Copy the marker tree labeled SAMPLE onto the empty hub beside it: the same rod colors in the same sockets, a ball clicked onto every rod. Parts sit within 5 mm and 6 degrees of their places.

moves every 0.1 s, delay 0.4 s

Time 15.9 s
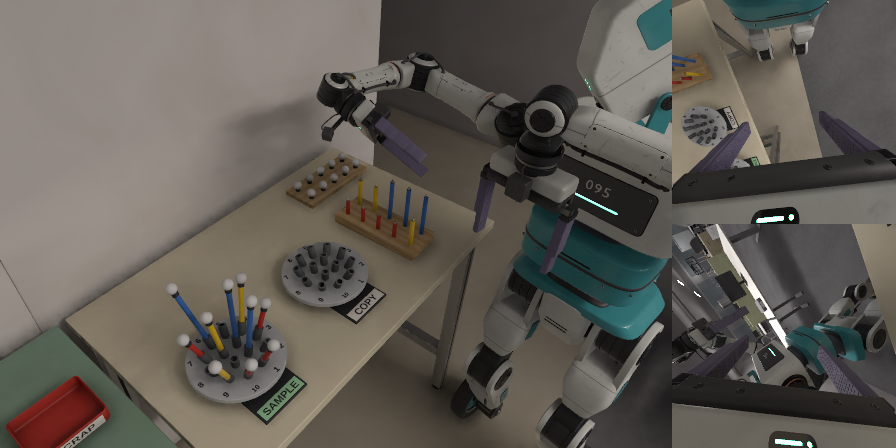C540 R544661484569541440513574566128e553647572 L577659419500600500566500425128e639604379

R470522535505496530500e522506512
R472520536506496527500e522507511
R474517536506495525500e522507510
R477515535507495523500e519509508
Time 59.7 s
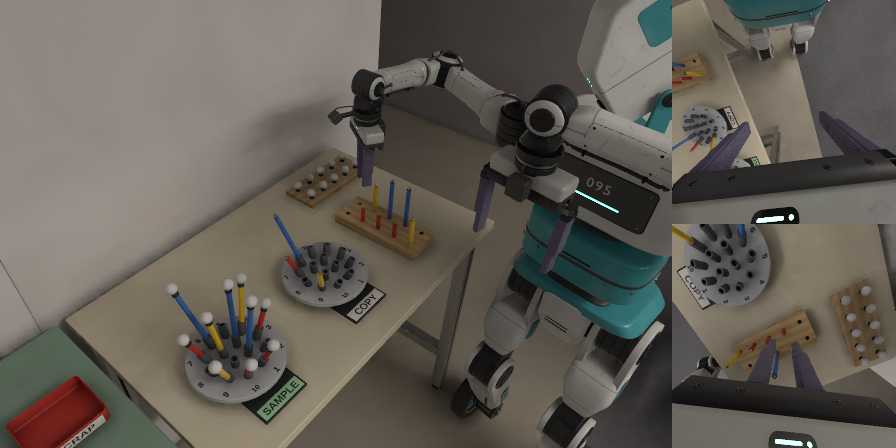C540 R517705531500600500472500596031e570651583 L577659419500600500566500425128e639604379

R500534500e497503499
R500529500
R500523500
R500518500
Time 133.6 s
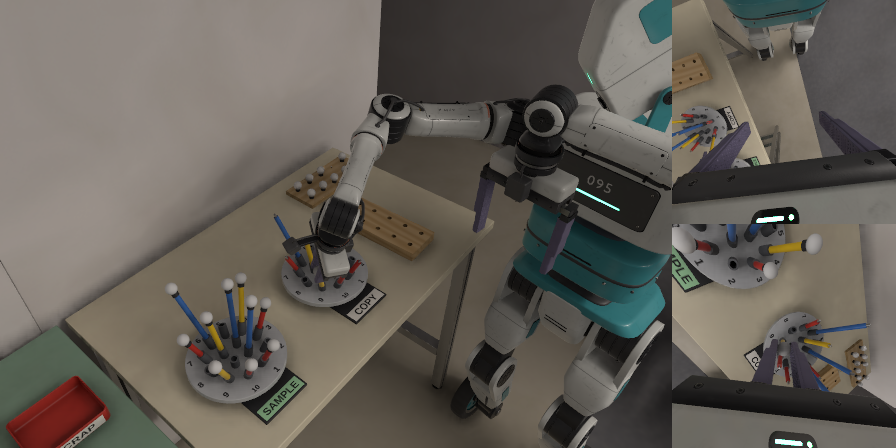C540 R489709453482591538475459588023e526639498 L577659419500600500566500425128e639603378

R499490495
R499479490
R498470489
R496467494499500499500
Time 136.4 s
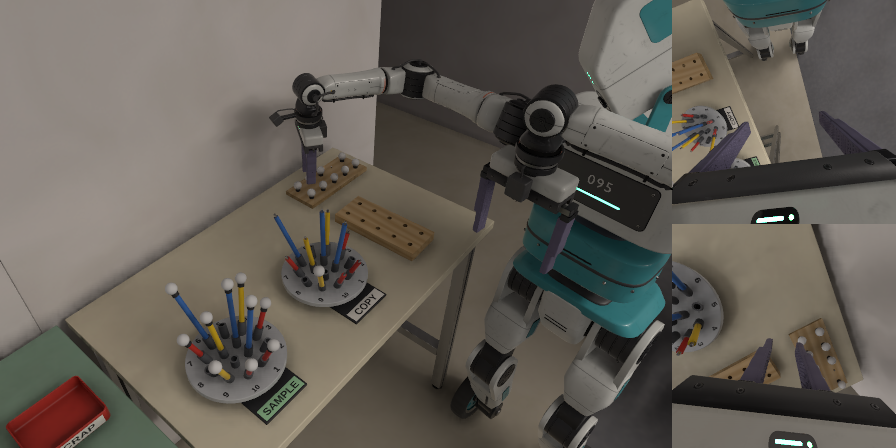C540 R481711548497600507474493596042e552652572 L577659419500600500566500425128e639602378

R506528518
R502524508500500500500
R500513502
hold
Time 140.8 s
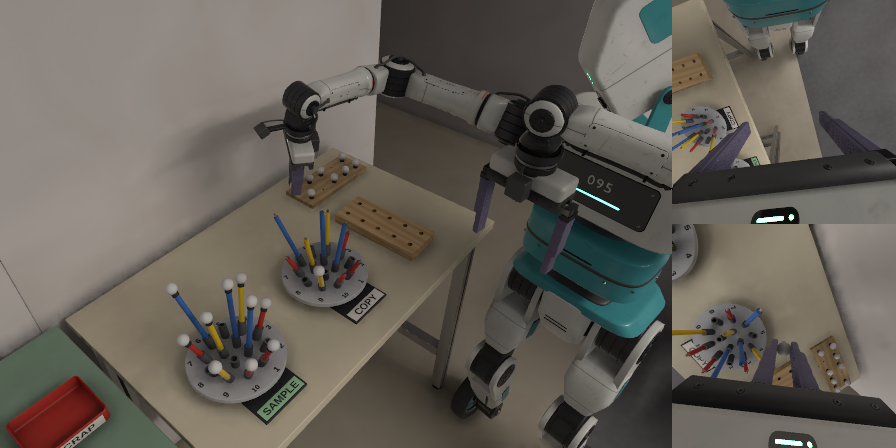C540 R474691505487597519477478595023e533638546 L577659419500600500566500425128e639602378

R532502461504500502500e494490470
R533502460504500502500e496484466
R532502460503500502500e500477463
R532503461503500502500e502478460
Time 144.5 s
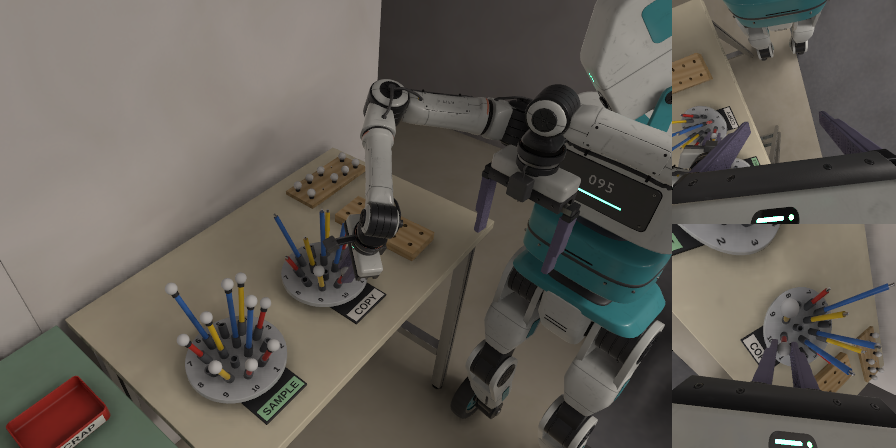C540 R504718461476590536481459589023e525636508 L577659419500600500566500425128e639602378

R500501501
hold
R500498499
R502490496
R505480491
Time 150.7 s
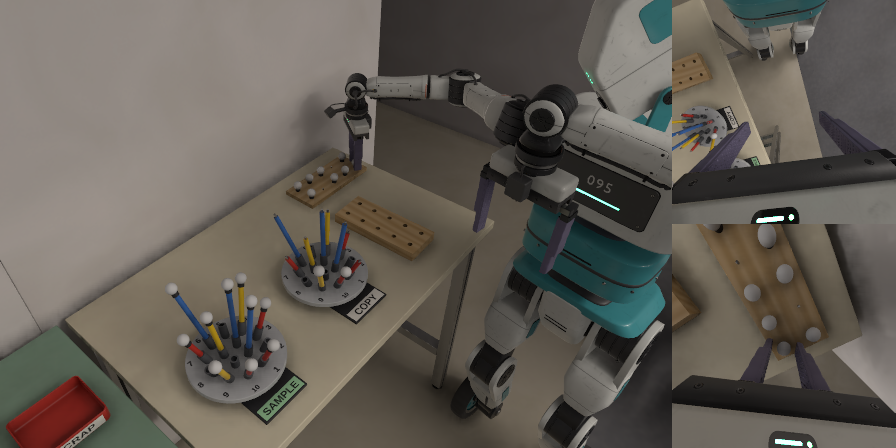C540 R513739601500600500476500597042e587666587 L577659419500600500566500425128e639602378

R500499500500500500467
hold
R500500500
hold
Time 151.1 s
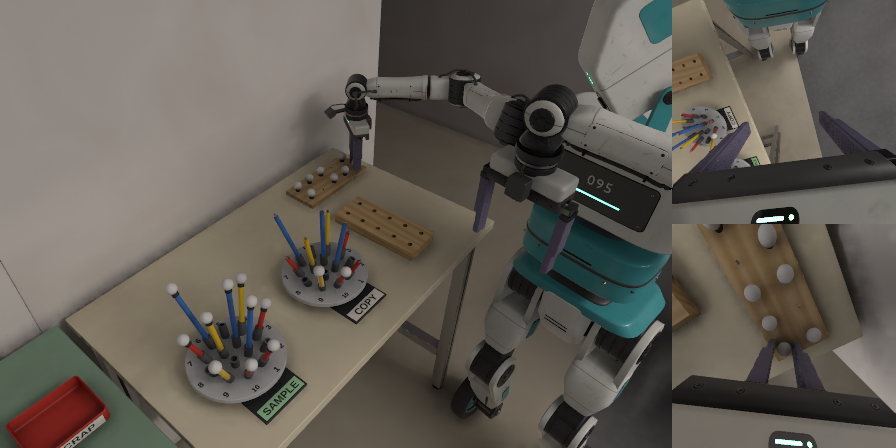C540 R513739601500600500476500597024e587666587 L577659419500600500566500425128e639602378

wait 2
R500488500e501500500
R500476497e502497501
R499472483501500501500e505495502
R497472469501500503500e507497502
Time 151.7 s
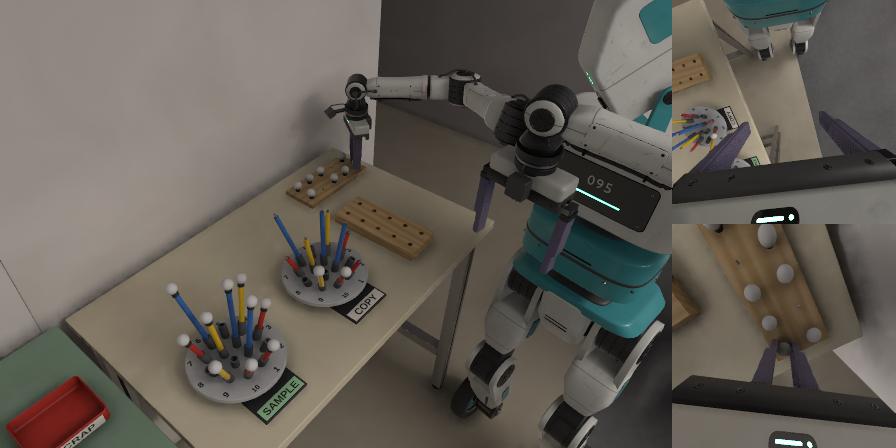C540 R513739601500600500476500597023e587666587 L577659419500600500566500425128e639602378

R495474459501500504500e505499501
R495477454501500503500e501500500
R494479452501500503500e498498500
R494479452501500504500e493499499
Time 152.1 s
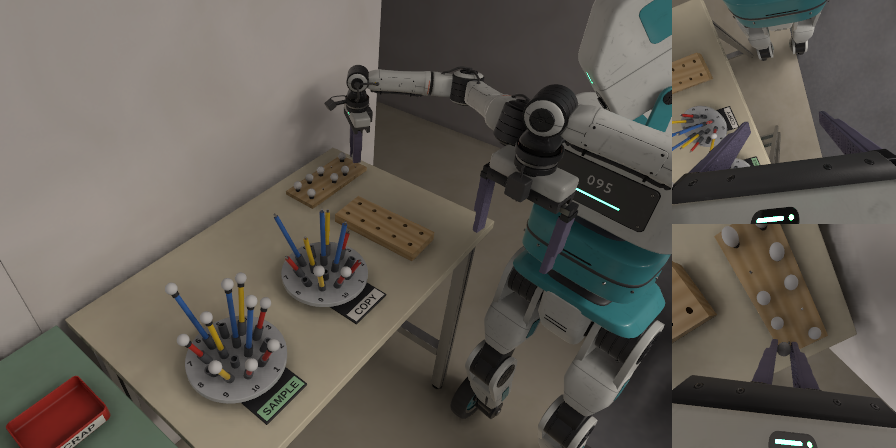C540 R512728594497600501476498597024e589665587 L577659419500600500566500425128e639602378

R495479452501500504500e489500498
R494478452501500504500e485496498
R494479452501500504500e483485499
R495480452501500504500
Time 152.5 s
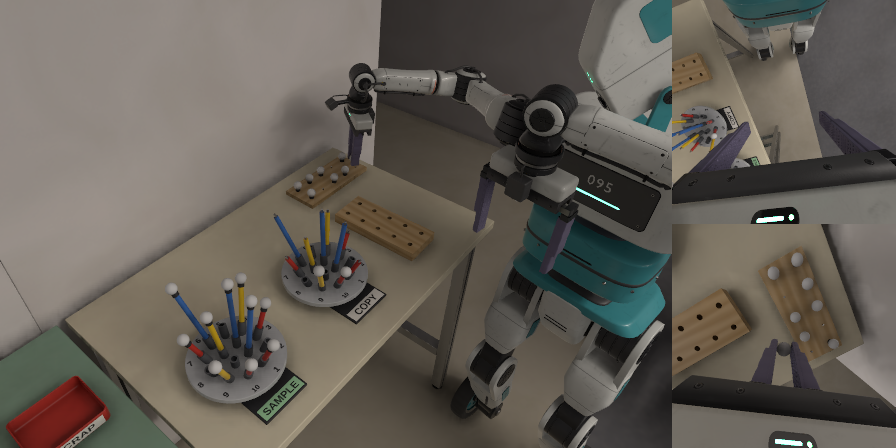C540 R510719577492600504476494597024e589664588 L577659419500600500566500425128e639602378

R497483451501499504500
R498485450501499504500
R500489449501500504500
R502493449501500504500
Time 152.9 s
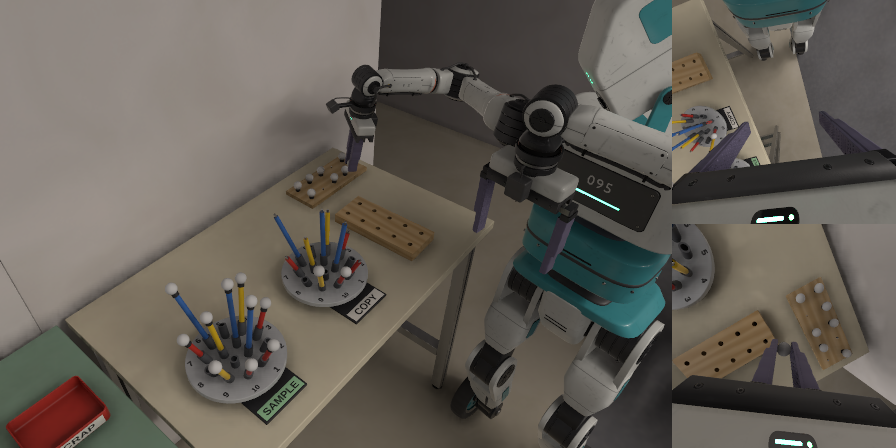C540 R508710556485599507477490597023e583661587 L577659419500600500566500425128e639602379

R504497449502500505500
R506501449502500505500
R508504449501500504500
R509506449501500504500
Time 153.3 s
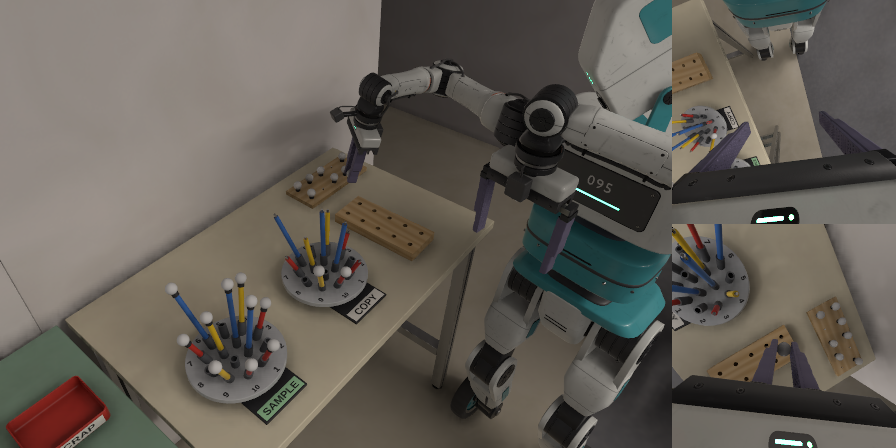C540 R508704534479597509477486596023e572657584 L577659419500600500566500425128e639602379

R510508450501500505500
R510508450501500505500
R510508450501500504500e462487454 Le499500500
R509507450501500504500e464486447
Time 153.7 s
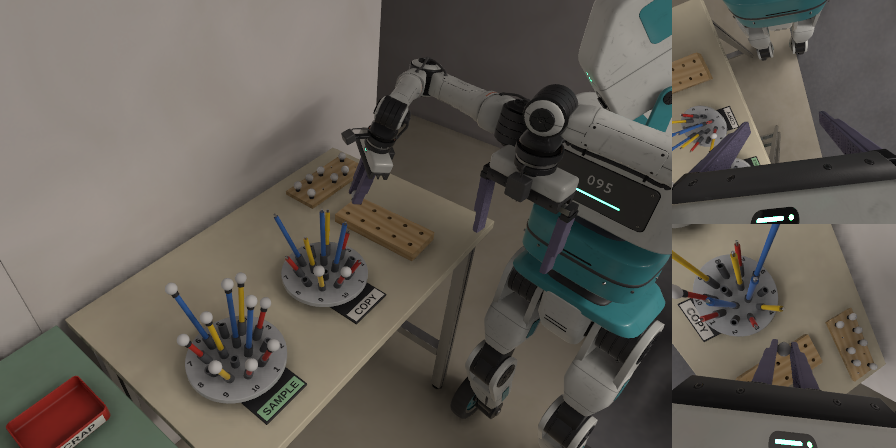C540 R511704511472595512478482596023e556652575 L577659419500600500566500425128e639602379

R508506451501500505500e469488445
R509509455501499504500
R504511468501499503500
R499514483
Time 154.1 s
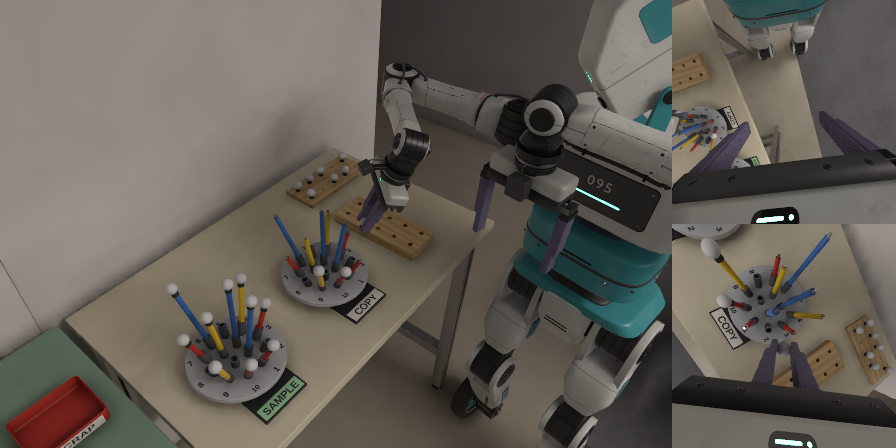C540 R516708486464592515480477595023e535646551 L577659419500600500566500425128e639602378

R498510494499500501500
hold
hold
hold
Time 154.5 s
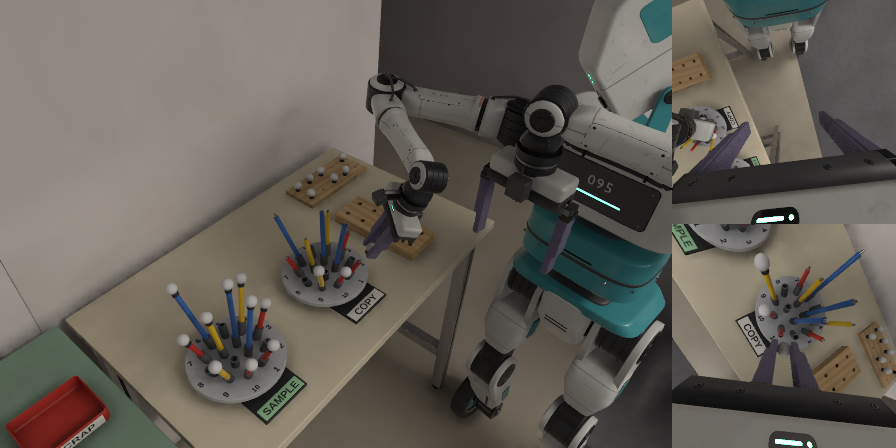C540 R518712472460590517481474595023e528644535 L577659419500600500566500425128e639602378

R494501499
R488502499
R490504500
R496505500
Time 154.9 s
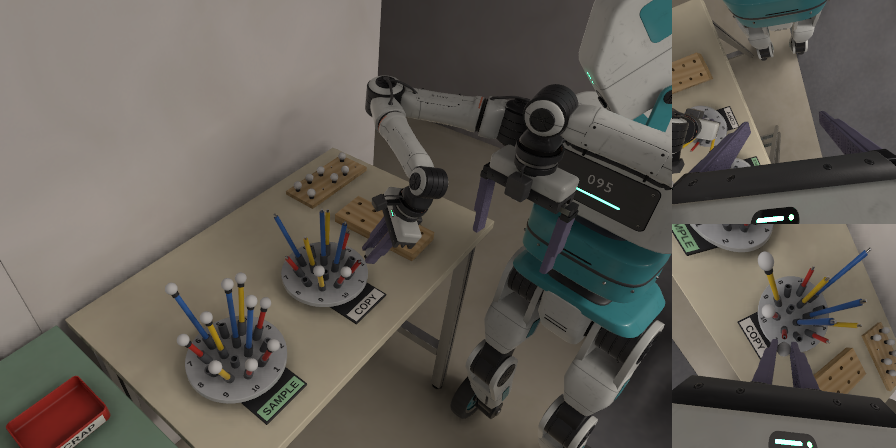C540 R518714472459590516481475595023e527645534 L577659419500600500566500425128e639602378

R498505501
R498505501
R498504501
hold
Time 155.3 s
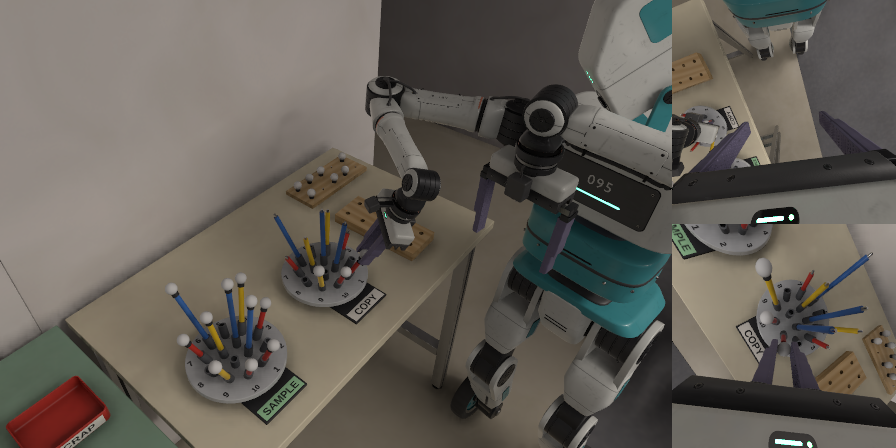C540 R514715471460590516481475595023e527646534 L577659419500600500566500425128e639602378

hold
hold
R499503500
R497506501
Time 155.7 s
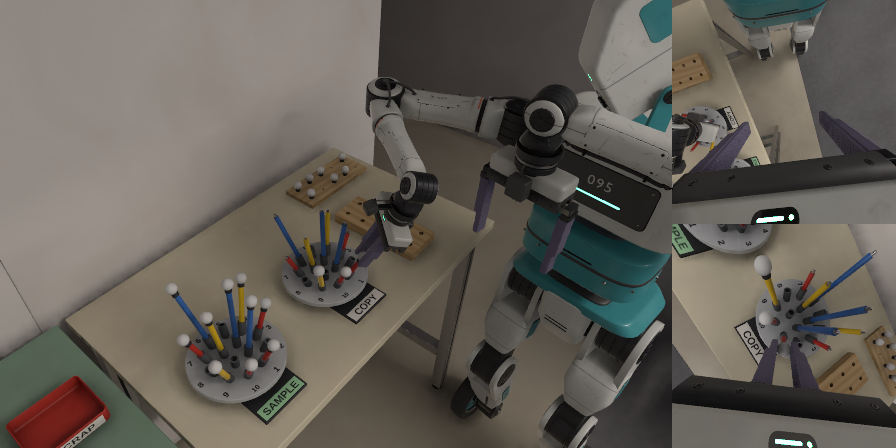C540 R513717472459590516481474595023e527647534 L577659419500600500566500425128e639602378

R497508502
R496510503
R496510503
hold
hold
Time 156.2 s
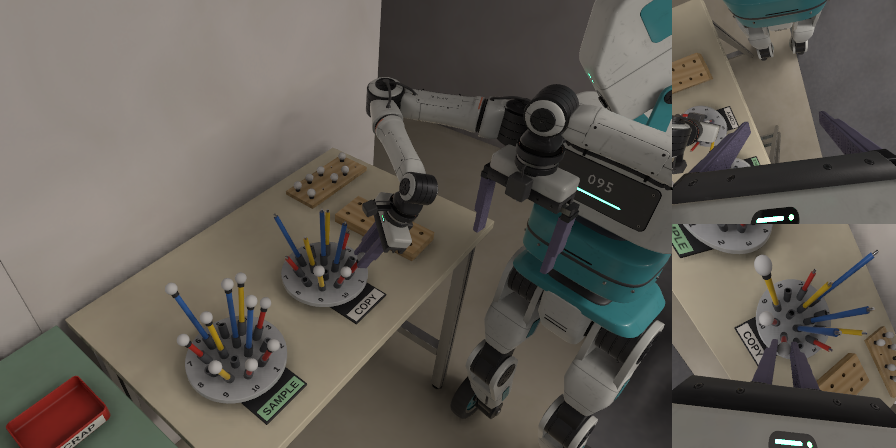C540 R513718472459590516481475595023e527647534 L577659419500600500566500425128e639602378

hold
R499505503
R500501502501500499519
R500500502
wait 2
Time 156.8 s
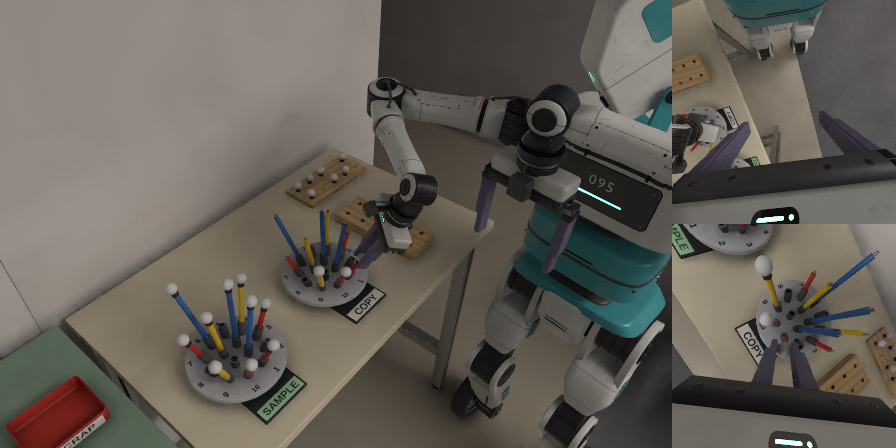C540 R513718471459590515481475595023e527647534 L577659419500600500566500425128e639602378

R501498500
R505490498
R509480495
R513470494e499486493
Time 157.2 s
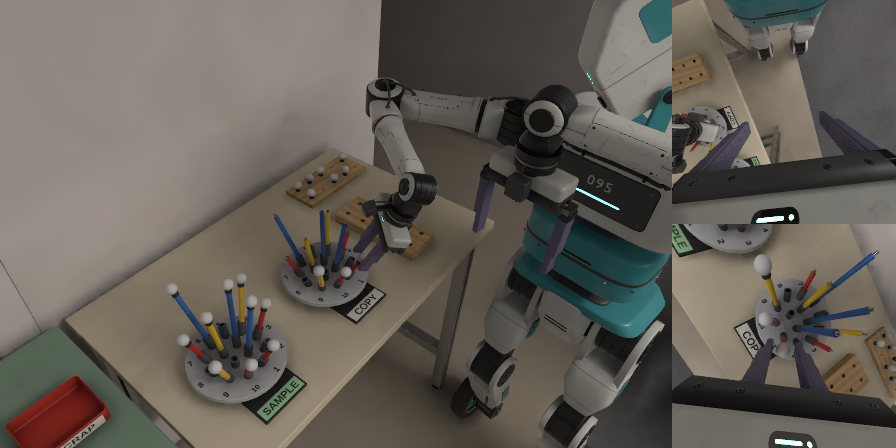C540 R513718472459590516481474595042e527647535 L577659419500600500566500425128e639602378

R516464493e499481491
R519459493e499481489
R518455493e502470488
R510454498499501499500e508462498
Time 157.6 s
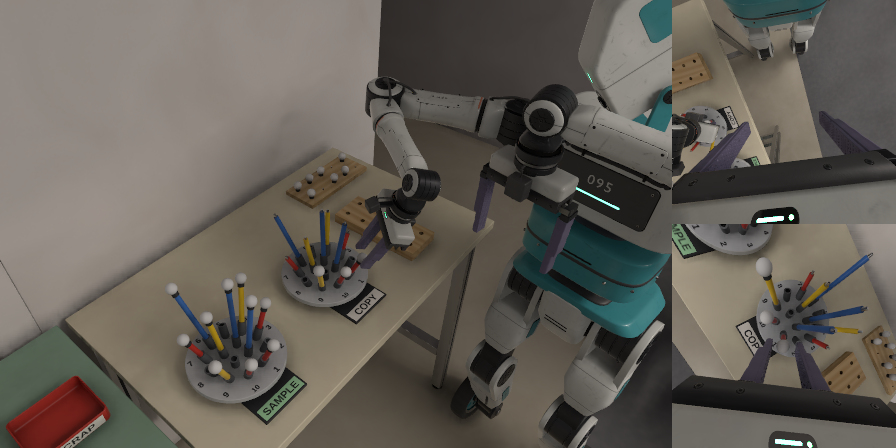C540 R515714471459590516481474595042e527646534 L577659419500600500566500425128e639602378

R498457505e512465511
R479474515498500499500e511489525
R462493523498499500500e509510535
R455505527498499500500
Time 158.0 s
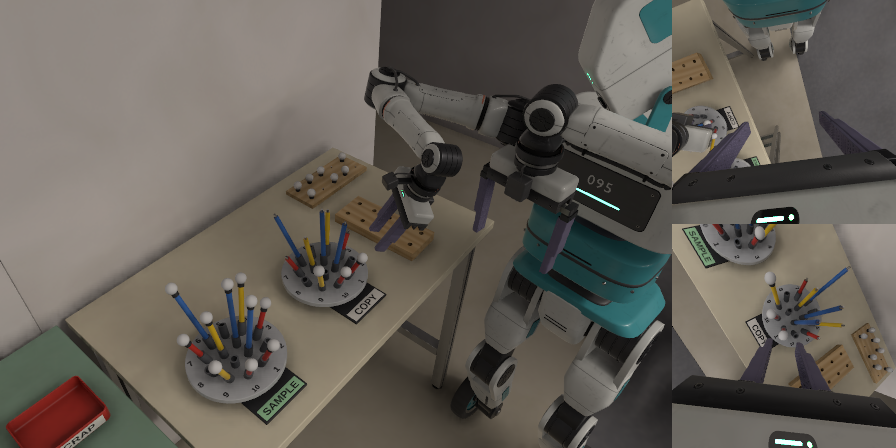C540 R523696468459590516480475595042e527636529 L577659419500600500566500425128e639602378

R454508527498500500500
R455509527498500501500
R454508527498499501500
R454508527498499501500
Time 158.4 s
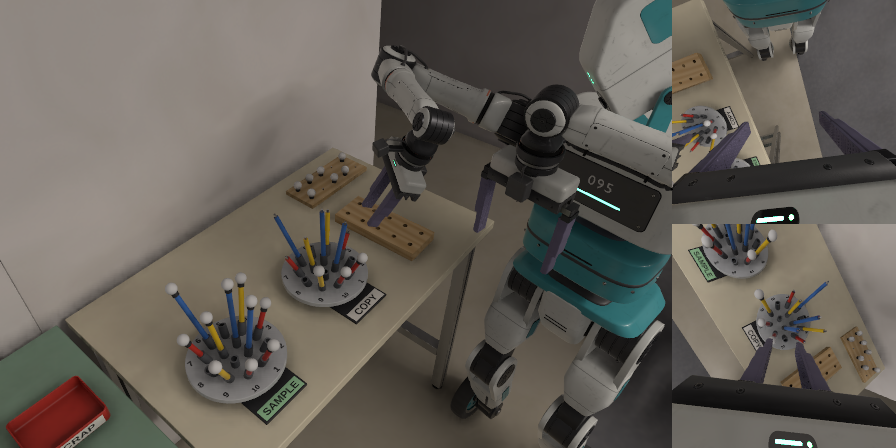C540 R515684474460591513480478595042e532630539 L577659419500600500566500425128e639602378

R454508527498500501500
R454508527498500501500
R455509527497499501500
R459511531497499501500
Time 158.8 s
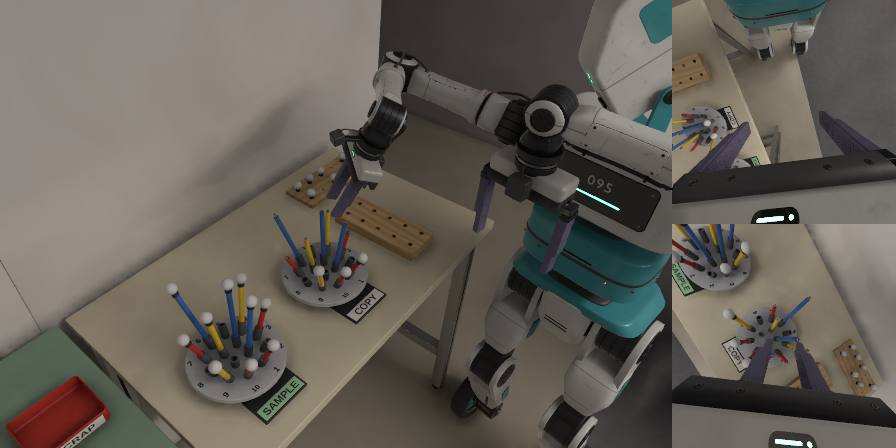C540 R495687485460591510479481596042e536638552 L577659419500600500566500425128e639602378

R464512536497500501500
R473515541497500501500
R482517544497499501500
R492519547498499501500
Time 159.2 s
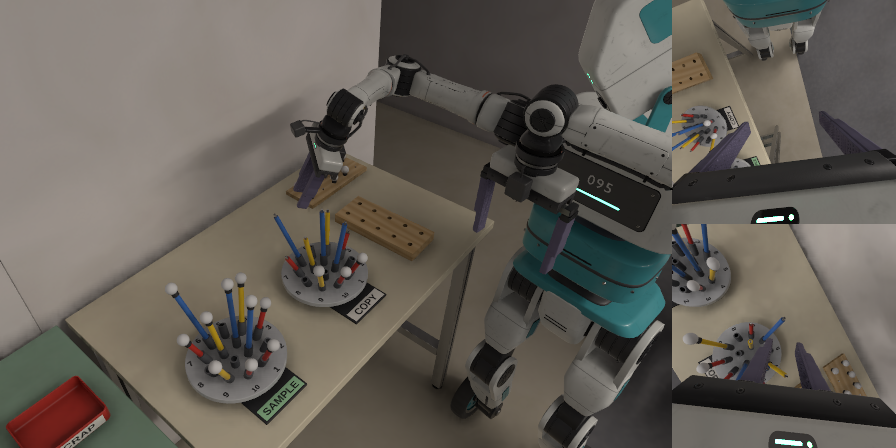C540 R475691497461592506478485596042e539643557 L577659419500600500566500425128e639602378

R501520548498500501500
R508520548498500501500
R511520547497499500500e531520523
R512521546e531521520
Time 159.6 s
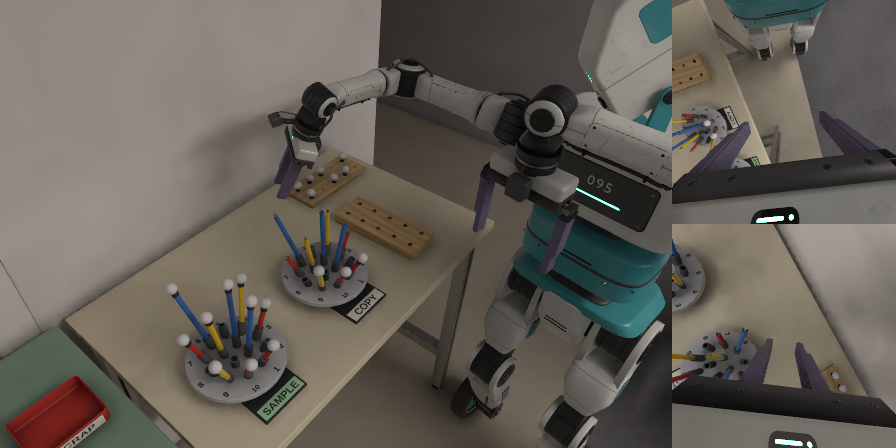C540 R462699517461592501477489597042e546649567 L577659419500600500566500425128e639602378

R512521546498500500500
R512520547498500500500
R512520547497500500500
R512520547e524513509
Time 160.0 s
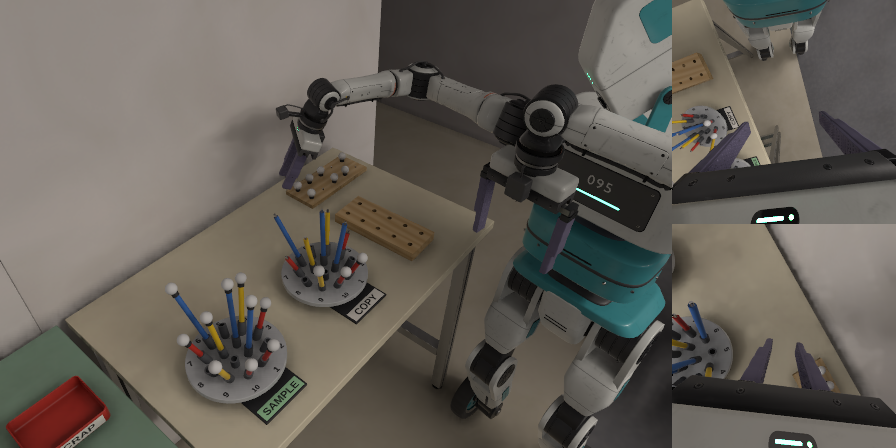C540 R465706536460592498477492597042e556655575 L577659419500600500566500425128e639602378

R512521547498499500500e522513507
R511521545498499500500e518511505
R510520542498500500500e514509503
R507519529e508507501
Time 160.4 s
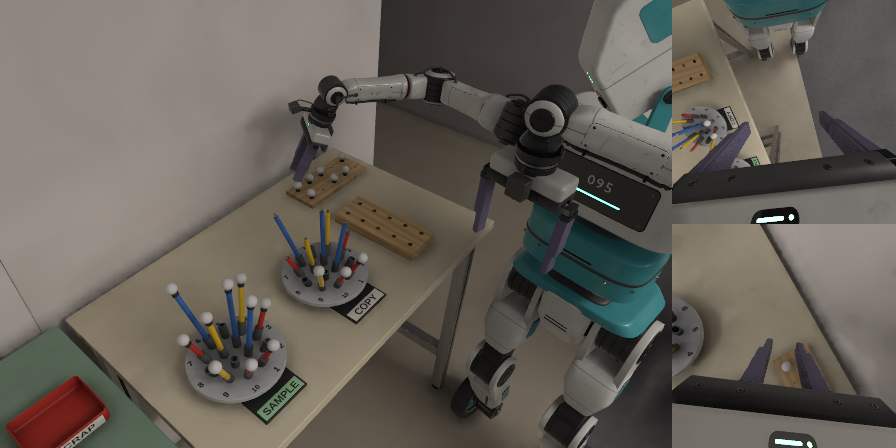C540 R470715556460592494476496597042e569662582 L577659419500600500566500425128e639602378

R504519516
R502512506500500500500
hold
hold
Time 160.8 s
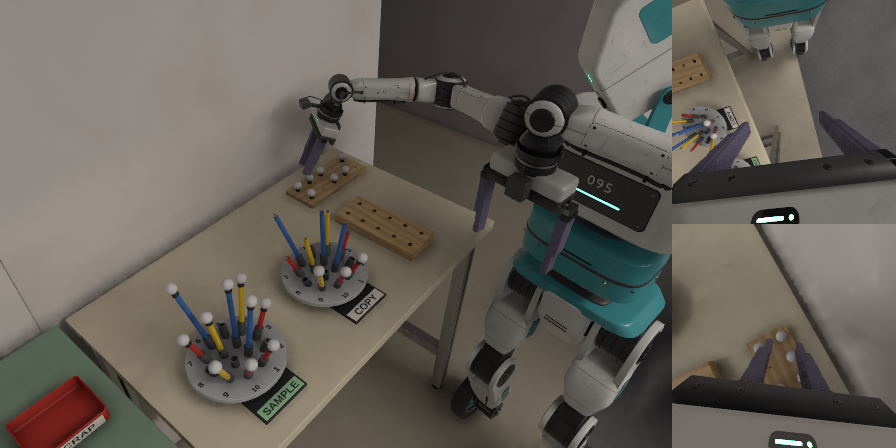C540 R475724576460591490475500597042e577667584 L577659419500600500566500425128e639602378

hold
hold
R500510500
R500519500
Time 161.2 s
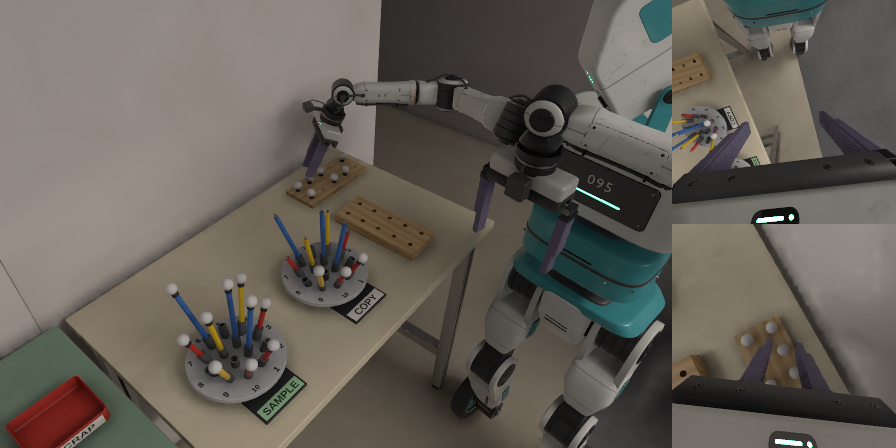C540 R476730580460591490475500597042e578668584 L577659419500600500566500425128e639602378

R500522500
R500519501
R500512501
hold
hold
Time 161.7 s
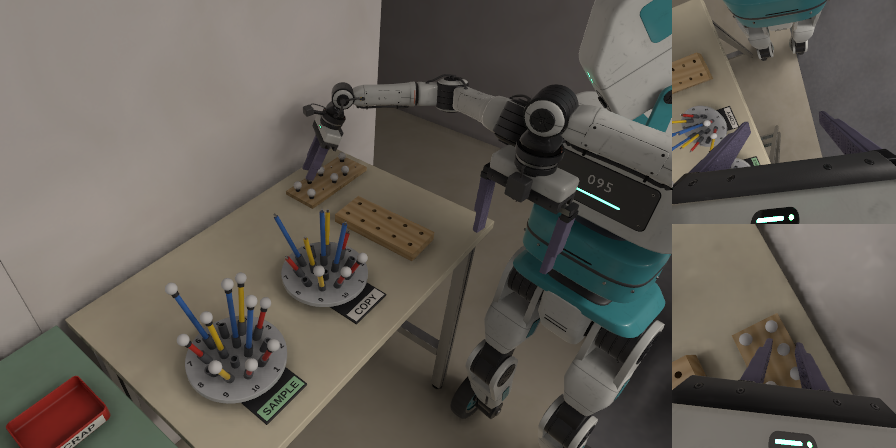C540 R476734580460591490475500597042e578669584 L577659419500600500566500425128e639602378

R500499500500500500460
R500500500500500500460
R500500500500500500460
hold
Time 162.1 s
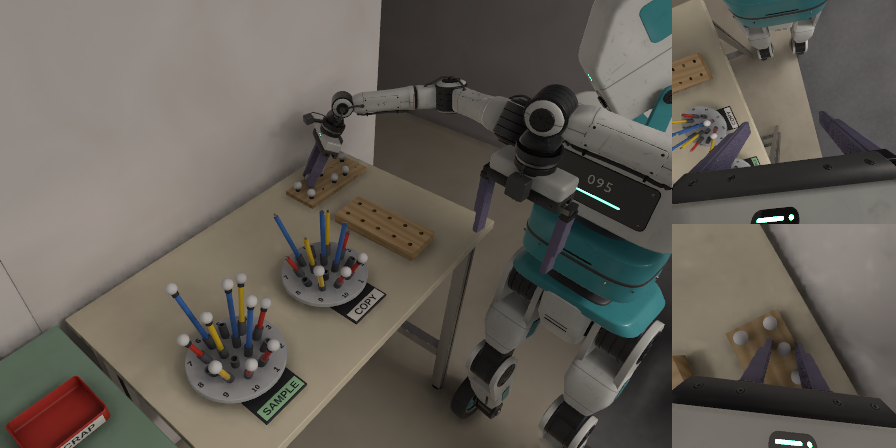C540 R476739580460591490475500597042e577669583 L577659419500600500566500425128e639602378

R500500500500500500475
Re500504499
hold
hold
R500488499
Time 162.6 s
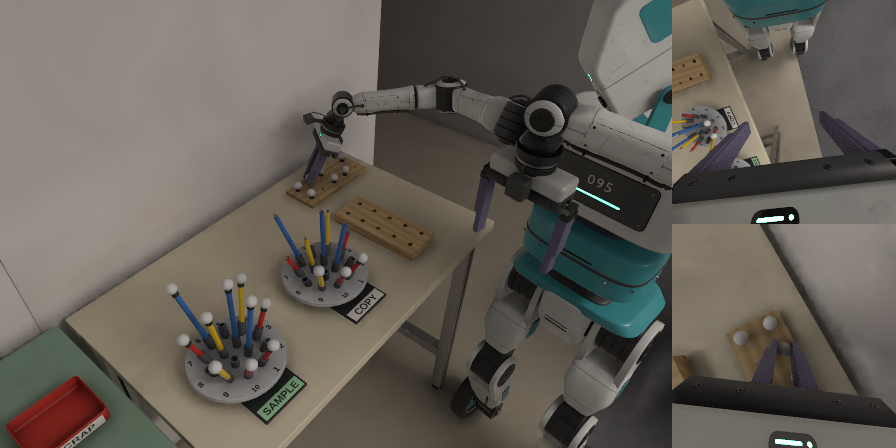C540 R476739580460591490475500597024e577669583 L577659419500600500566500425128e639602378

R500476496500500499500
R498470484500500498500
R495469470501500496500e487490498
R494470461502500495500
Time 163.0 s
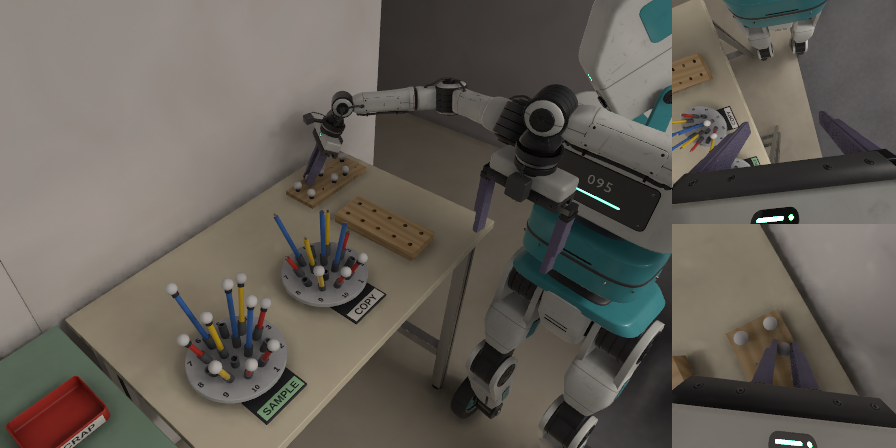C540 R476739580460591490475500597023e578670583 L577659419500600500566500425128e639602378

R493472456501500495500
R493474455501500494500
R493475455501500494500
R493475454501500495500
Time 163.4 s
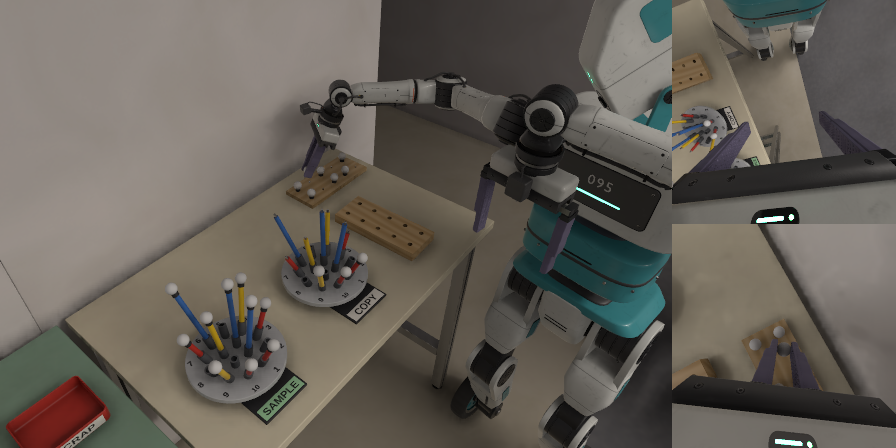C540 R475727573463592491475500597023e575667583 L577659419500600500566500425128e639602378

R493475454501500495500
R493475454501500495500
R493477454501499494500
R493479453501499494500
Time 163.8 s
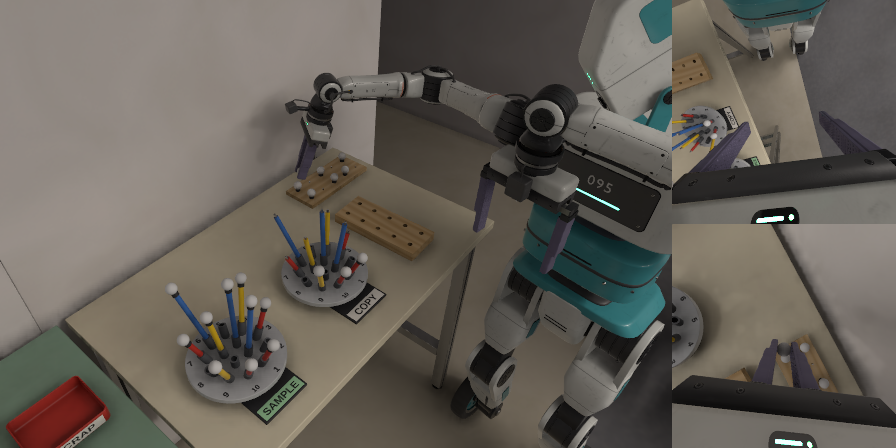C540 R472715554470595493476500597023e564660580 L577659419500600500566500425128e639602378

R493481452501500495500
R492483451502500495500e472477465
R492485451502500495500e472477461
R492485450501500495500
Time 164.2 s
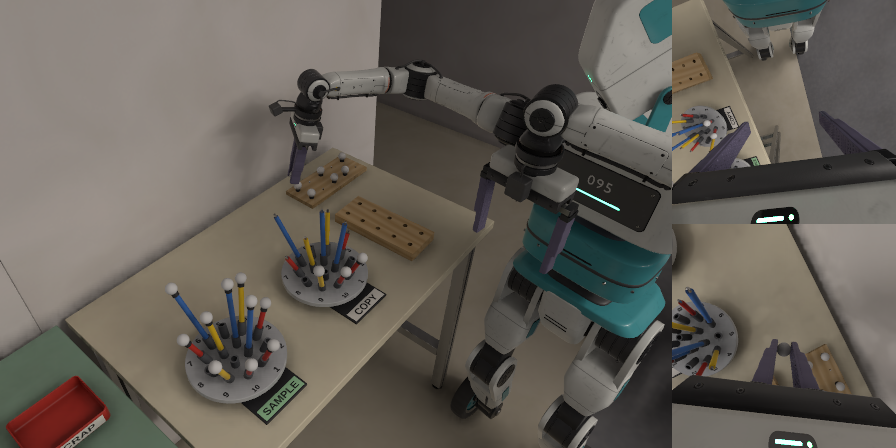C540 R469705534478597494475500597023e550652571 L577659419500600500566500425128e639602378

R493489450501500495500
R492489449501500495500
R492490449501500495500
R494495450502500495500
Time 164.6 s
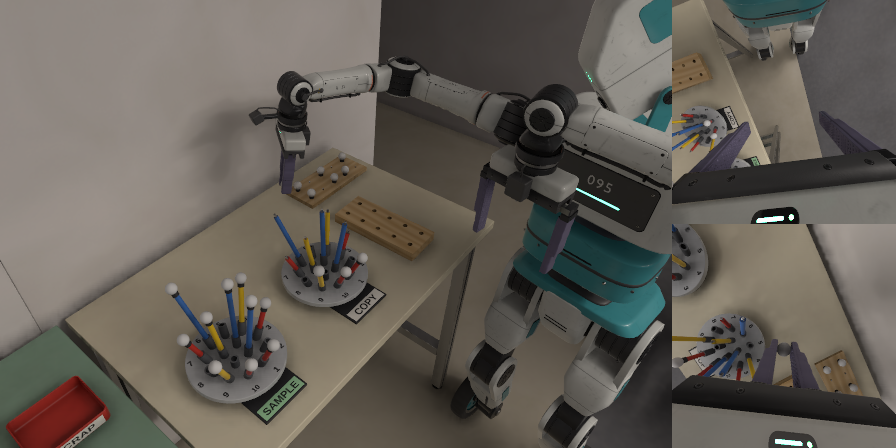C540 R466697512486599497475499597023e537642555 L577659419500600500566500425128e639602378

R498502454502500495500
R504514466501500496500
R511526479500500498500
R514532493
